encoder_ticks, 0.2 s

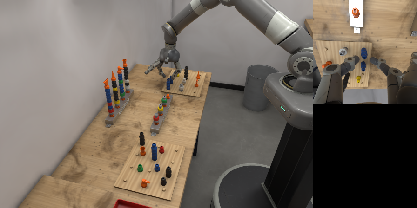R joints 46 53 -5 79 -7 53 -44, 503 -494 94, 5 -2 -100, 92 -40 5, 30, tips 0 -28 176, 30 125 157, 0 25 178, -30 124 157. Torso joints 804. Base. Camera 708 776 840, -8 -80 -60, -99 12 -2
2568,2651,1996,2947,1967,2655,1549,30,0,-28,176,30,125,157,0,25,178,-30,124,157,804,0,0,2048

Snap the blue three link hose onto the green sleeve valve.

2569,2667,1998,2945,1973,2638,1553,30,0,-28,176,30,125,157,0,25,178,-30,124,158,804,0,0,2048
